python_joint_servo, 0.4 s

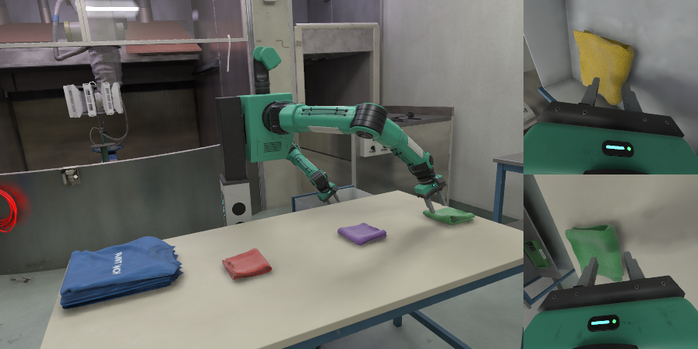R joints 92 64 -124 91 -108 41 -57, 634 -492 868, 38 -5 -93, -92 -11 -37, 50. L joints 41 32 -95 107 6 -86 10, 463 128 717, 54 19 -82, -82 -12 -56, 42. Torso joints 701. Base. Camera -332 -1657 1383, 20 95 -23, 97 -22 -7
right.servo_j([1.609, 1.115, -2.159, 1.582, -1.891, 0.715, -0.991])
right.gripper.move(0.050)
left.servo_j([0.719, 0.551, -1.665, 1.868, 0.101, -1.494, 0.178])
left.gripper.move(0.042)
torso.move(0.701)
base.move(0.000, 0.000, 0.000)

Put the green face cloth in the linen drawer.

left.servo_j([0.767, 0.599, -1.613, 2.034, 0.290, -1.584, 0.125])
